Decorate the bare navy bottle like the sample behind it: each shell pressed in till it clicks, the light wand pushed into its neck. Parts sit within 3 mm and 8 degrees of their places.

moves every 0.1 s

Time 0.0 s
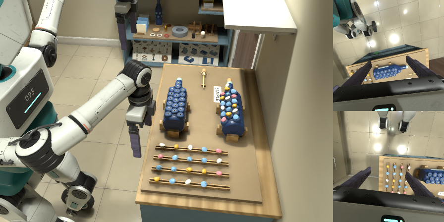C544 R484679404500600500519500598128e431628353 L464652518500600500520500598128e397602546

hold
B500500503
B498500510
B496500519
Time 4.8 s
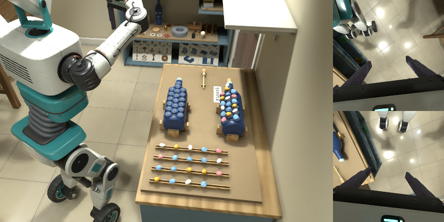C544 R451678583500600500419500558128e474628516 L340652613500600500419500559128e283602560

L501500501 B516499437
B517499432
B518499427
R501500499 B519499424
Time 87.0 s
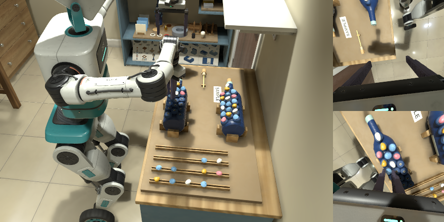C544 R507710495500600500573500432022e492635422 L510685592500600500401500511128e443629624

R500505500
hold
R500501500
hold
hold
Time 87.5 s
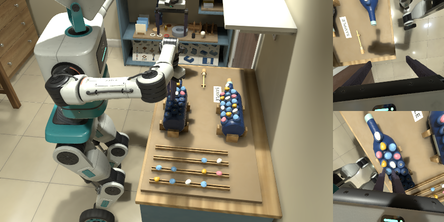C544 R507711495500600500573500432022e492636421 L510685592500600500401500511128e443629624

R500500500500500500510
R500500500500500500506
hold
hold
hold
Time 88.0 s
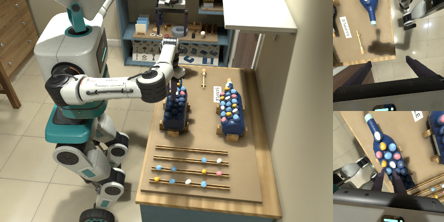C544 R507712495500600500573500432028e492636421 L510685592500600500401500511128e443629624

hold
R500496500
R500490500
R504489496
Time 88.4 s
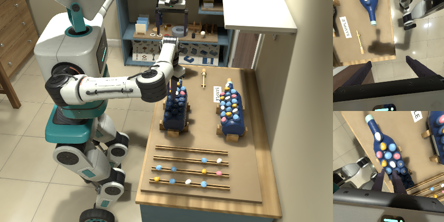C544 R507710495500600500573500432028e492635421 L510685592500600500401500511128e443629624

R510494490
R511499490
R506504495
R501507499
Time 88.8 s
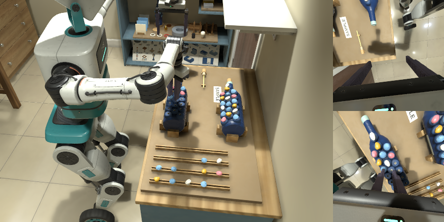C544 R511708492500600500573500432028e492635419 L510685591500600500401500511128e443629624

R500509500
R500509500
hold
hold
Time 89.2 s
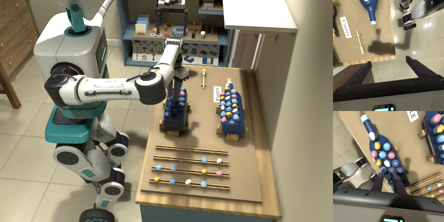C544 R510709492500600501573500432028e492636419 L509685591500600500401500511128e443629624

R500500498
R500493495499499500500
R507489481499494500500
R514488466500488499508
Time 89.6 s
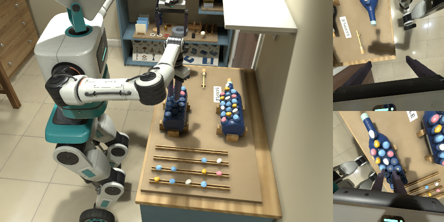C544 R512707488500600500576500435028e491635416 L510685592500600500401500511128e443629624

R521494452500483500500
R526500444500480500500
R528504442500479500500
R527506442500477500500
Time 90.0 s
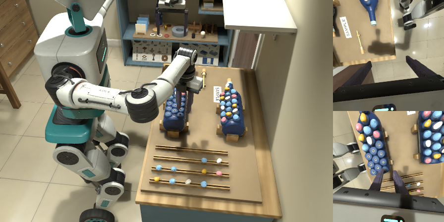C544 R523706465500600500591500459036e485637399 L510685592500600500401500511128e443629624

R526509442499476500500
R527512442499477500500e486507477
R526518444499478500500e488507482
R524524448500479499500
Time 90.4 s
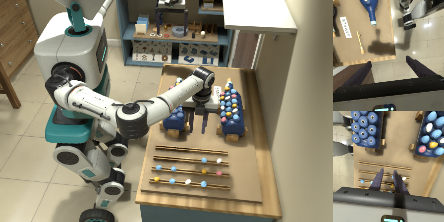C544 R535712439499600500600501493036e479641389 L510685592500600500401500511128e443629624

R520530458500481499500
R515534469499485499500
R508531483499492500500
R503524494499497500500
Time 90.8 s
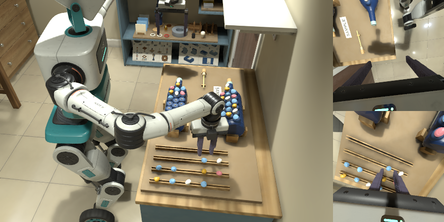C544 R541726425499600500599501514036e478648386 L510685592500600500401500511128e443629624

R501515499
R500508500500500499500
R500503500
hold
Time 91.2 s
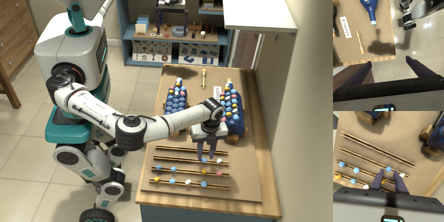C544 R542730424500600500599500515036e478650386 L510685592500600500401500511128e443629624

hold
R500508501
R500516501
R500515500
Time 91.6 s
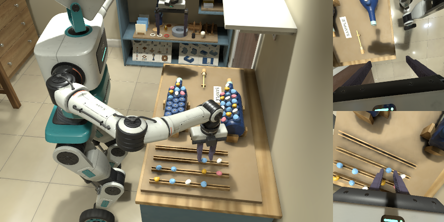C544 R542733425500600500599500515036e478652387 L510685592500600500401500511128e443629624

R500509500
hold
R500501500
R500500500500500500464
hold
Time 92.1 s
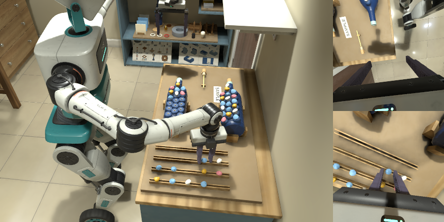C544 R542736424500600500599500515036e478653387 L510685592500600500401500511128e443629624

hold
hold
hold
hold
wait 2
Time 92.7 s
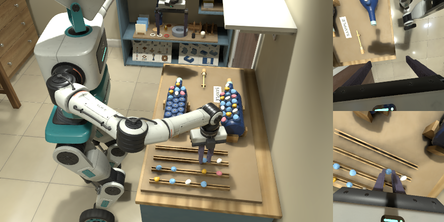C544 R542736424500600500599500515022e478653387 L510685592500600500401500511128e443629624

R500492500
R500482501
R499470504500497500500
R497461510500495500500
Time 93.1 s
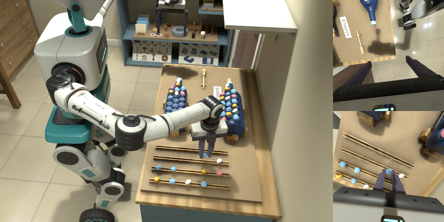C544 R541726426501600500598499518022e478650386 L510685592500600500401500511128e443629624

R494456523500493500500
R490456536500491501500
R487464547500491501500e511479518
R485474554500491501500e513484522
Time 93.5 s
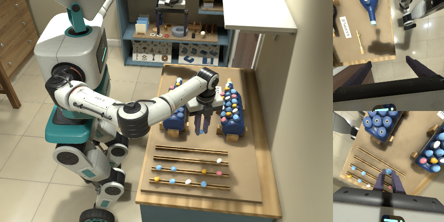C544 R536709443500600500595500531022e481641391 L510685592500600500401500511128e443629624

R484482558500490500500e515490526
R484488560500490500500e516492531
R483493560500490500500e517494536
R483496560501491500500e515497536
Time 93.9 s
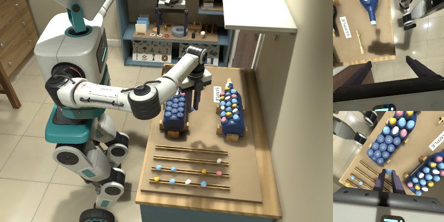C544 R529704470500600499589500545022e488637405 L510685592500600500401500511128e443629624

R485498556501493500500e513498537
R487501549501494500500e510499534
R490505536
R494509523
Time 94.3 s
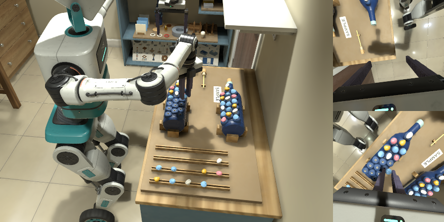C544 R523705489500600500586500551022e492637419 L510685592500600500401500511128e443629624

R498508511
R499506504
hold
hold
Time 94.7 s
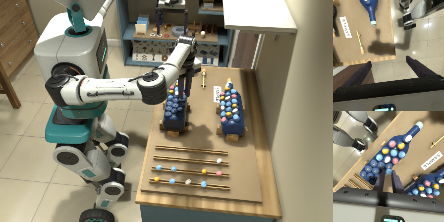C544 R523707491500600500586499551022e493638422 L510685592500600500401500511128e443629624

hold
R497504505
R494507511
R495508509
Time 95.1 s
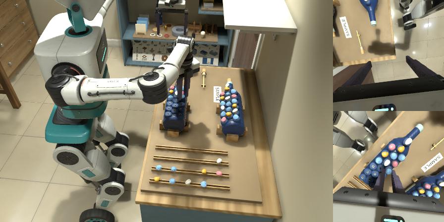C544 R521709494500600500586500551022e493639423 L510685592500600500401500511128e443629624

R498507503
R500506500
R500505500
hold
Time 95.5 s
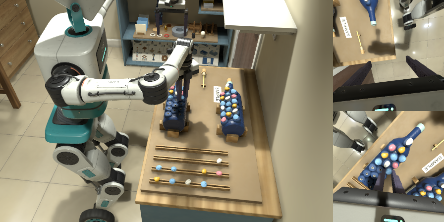C544 R521711494500600500586500551022e493640424 L510685592500600500401500511128e443629624

hold
R500502501500499500510
R500502501500499500505
hold
hold
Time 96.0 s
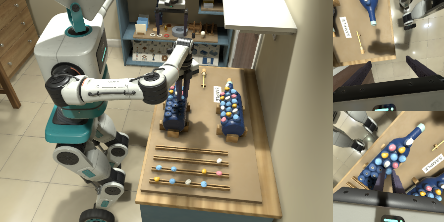C544 R521711494500600500586500552022e493640424 L510685592500600500401500511128e443629624

hold
R500500500
R500499499
R500493499
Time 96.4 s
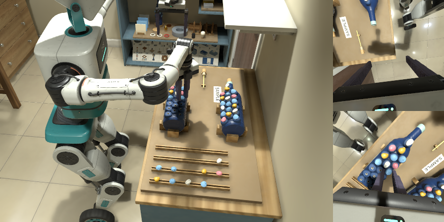C544 R521712494500600500586500552027e493640424 L510685592500600500401500511128e443629624

R499488499
R492491496
R486496492
R490502494
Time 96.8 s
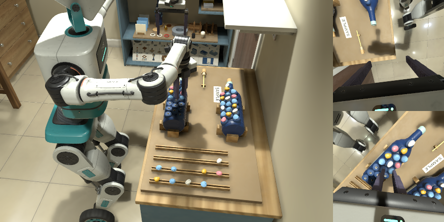C544 R517708492501600500586499552027e492638421 L510685592500600500401500511128e443629624

R497506498
R500509500
R500509500
R500509500
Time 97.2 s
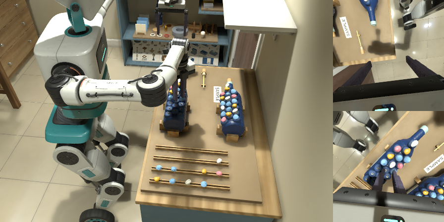C544 R517709491501600500586499552027e492639420 L510685591500600500401500511128e443629624

hold
hold
R500501499
R500495496
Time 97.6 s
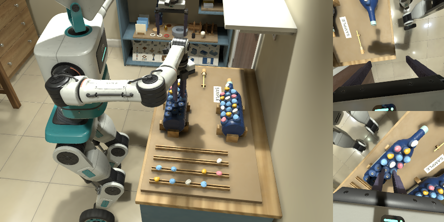C544 R517709491501600500586499552027e492639420 L510685592500600500401500511128e443629624

R500489483500503501500
R498487468500506501509
R496493454500507500500
R495499445500508500500
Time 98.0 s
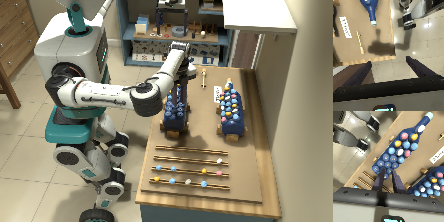C544 R516705475501600500590499544030e489637408 L510685592500600500401500511128e443629624

R494502442500509501500e476500451
R494503442499509501500e473500454
R494505442499510500500
R494508442499510500500
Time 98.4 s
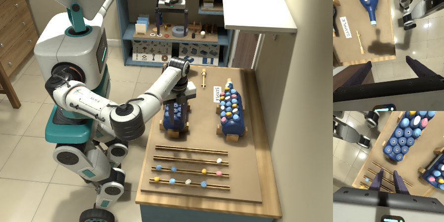C544 R514707452501600501595499532036e477638386 L510685592500600500401500511128e443629624

R494511443499510501500
R495513444500509501500
R495518446500509500500
R495524449499508500500
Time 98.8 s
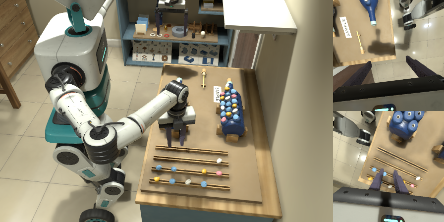C544 R511714424500600501599499516036e461643371 L510685592500600500401500511128e443629624

R496530459499507500500
R498532472499506500500e486507492
R499528485499504500500
R500521494
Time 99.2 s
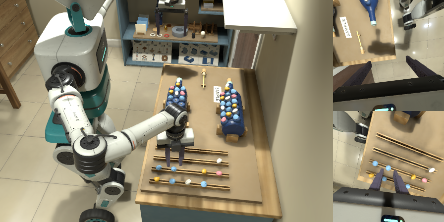C544 R510727413500600500600500509036e454647366 L510685592500600500401500511128e443629624

R500514498500500500500
R500507500
R500503501
hold
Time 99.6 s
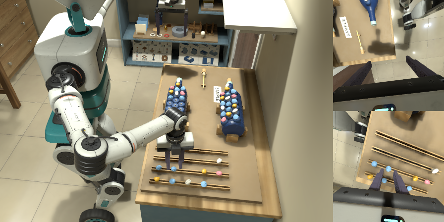C544 R510730413500600500600500509036e454649366 L510685592500600500401500511128e443629624

hold
R500508500
R500515500
R500514500
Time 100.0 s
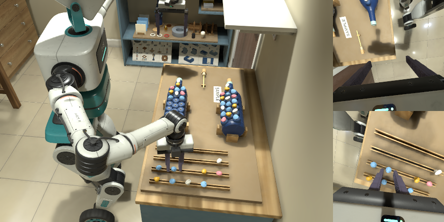C544 R510734413500600500600500509036e454650366 L510685592500600500401500511128e443629624

R500509500
R500505500
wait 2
R500500500500500500464
hold
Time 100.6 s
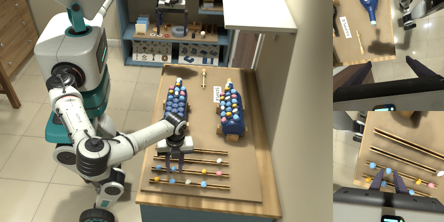C544 R510736413500600500600500509036e455651366 L510685592500600500401500511128e443629624

hold
hold
hold
hold
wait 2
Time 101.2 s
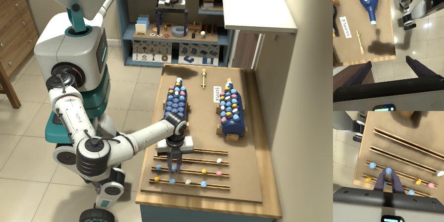C544 R510736413500600500600500509021e455651366 L510685592500600500401500511128e443629624

R500492500
R500482500
R500469504500501500500
R501459512500503500500
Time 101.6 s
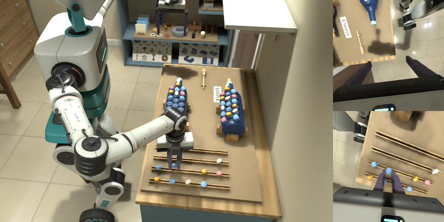C544 R511728414501600500600499508021e454649366 L510685592500600500401500511128e443629624

R501456527500504501500
R501457541500504501500e525482516
R503465552500504500500e533481524
R503474559500505500500e537482531
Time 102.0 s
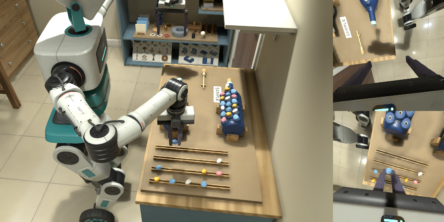C544 R511711427500600500600500503021e463641372 L510685592500600500401500511128e443629624

R503483562500505500500
R503488564501505500500
R503493565501505500500
R503497564501504500500
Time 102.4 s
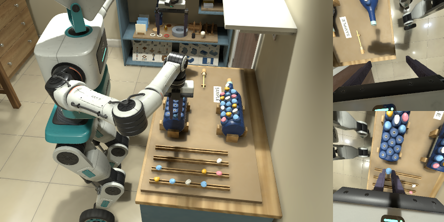C544 R512704455500600499600500495021e480636391 L510685592500600500401500511128e443629624

R503499559501504500500
R502500552501503499500e519495542
R502502540
R502504528
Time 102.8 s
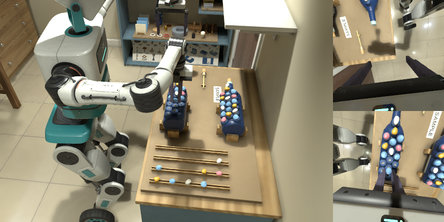C544 R513704480500600499599500490021e489634411 L510685592500600500401500511128e443629624

R501506514
R501505504
hold
hold
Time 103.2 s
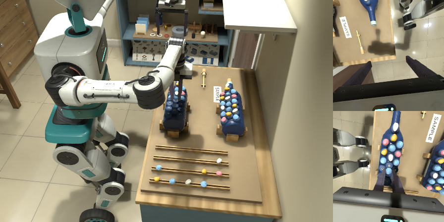C544 R513706486500600500599500490021e490635414 L510685592500600500401500511128e443629624

R500500500
hold
R500501501
R501503506
R502506510
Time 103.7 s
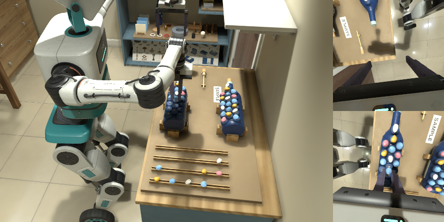C544 R513707488500600500599500490021e491636415 L510685592500600500401500511128e443629624

R501507507
R500506502
R500506500
R500507500
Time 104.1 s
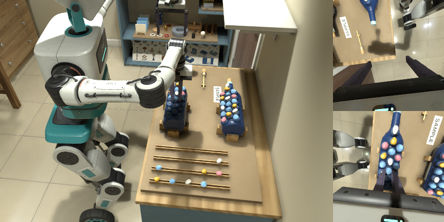C544 R513710489501600501599499490021e492637417 L510685592500600500401500511128e443629624

R500509499
R500510498
R500509498
hold
hold
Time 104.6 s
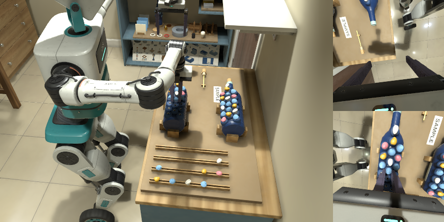C544 R513711489501600501599499490021e492638417 L509685592500600500401500511128e443629624

R500504498
R500501498499500501510
R500500498499500501506
hold
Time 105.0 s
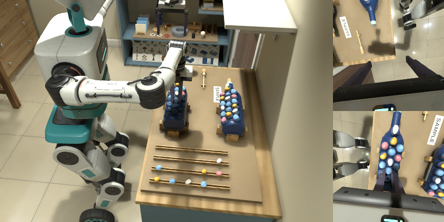C544 R513711489500600501599500490021e492638417 L510685592500600500401500511128e443629624

hold
hold
hold
R500492499
R502486496500501500500
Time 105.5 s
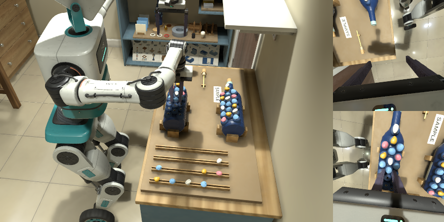C544 R514709488500600500599500490027e492637417 L510685592500600500401500511128e443629624

R509487484500503500500
R517491471500506500509
R525496460500508500500
R530500453500508500500
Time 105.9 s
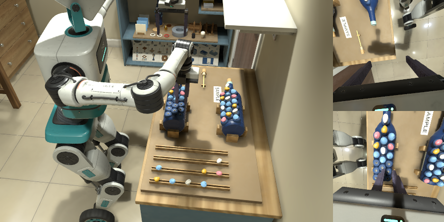C544 R521705477500600500598500482030e489636409 L510685592500600500401500511128e443629624

R531503451500509500500
R531504451499510500500
R531505452499511500500e492502484
R531507452500511500500e493503486
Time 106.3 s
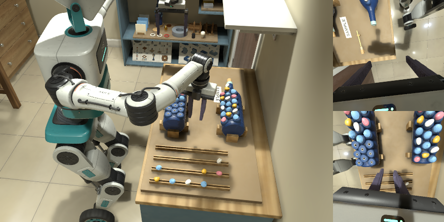C544 R533706458499600500595501469036e485638399 L510685592500600500401500511128e443629624

R530510452500511499500e495505489
R530514453499510499500
R529519455499510500500
R527524458500509500500
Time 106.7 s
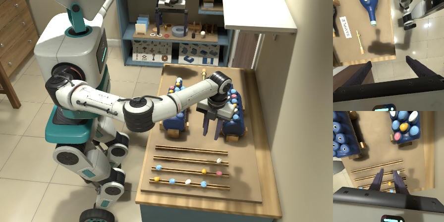C544 R548713434499600500588501452036e484642396 L510685592500600500401500511128e443629624

R522529466500508499500
R516532477499506499500
R509528488499503499500
R503522496
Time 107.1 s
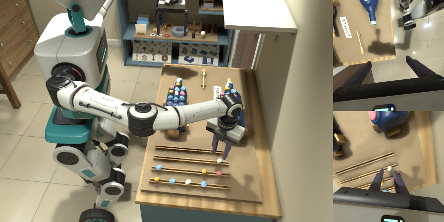C544 R556726423499600500583501444036e486649398 L510685592500600500401500511128e443629624

R501514499
R500507500
R500503501
hold
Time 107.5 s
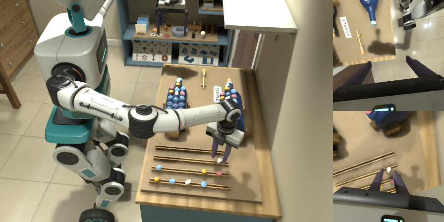C544 R556730423500600500583500444036e486651398 L510685592500600500401500511128e443629624

hold
hold
R500506500
R501512500
